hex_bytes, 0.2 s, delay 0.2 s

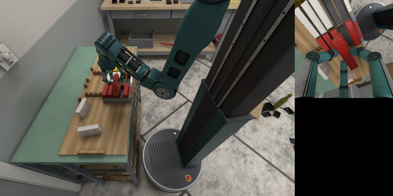R -179 491 512, 3 100 0, 52 -2 -85, 29, tips 0 -22 152, 22 13 153, -18 11 151. Base. Camera 1505, -1 78 62, 100 1 0

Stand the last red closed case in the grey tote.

8217F5819800800800E7B800800800800800800800800800800800800
